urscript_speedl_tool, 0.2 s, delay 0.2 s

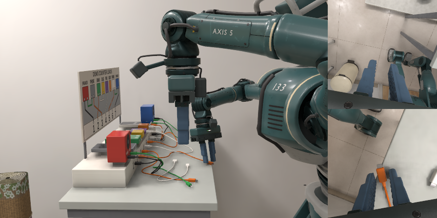R 158 373 1248, 11 98 -18, -87 0 -49, 23. L 34 150 663, 0 100 0, 9 0 100, 22. Base. Camera 392, 0 14 99, 100 3 0

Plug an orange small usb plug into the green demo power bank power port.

speedl(in_tool([-0.001, -0.001, 0.004, 0.00, 0.00, 0.00]), a=5) # right
rq_move(202) # right
speedl(in_tool([0.000, 0.000, 0.000, 0.00, 0.00, 0.00]), a=5) # left
rq_move(205) # left
set_base([0.000, 0.000, 0.00])
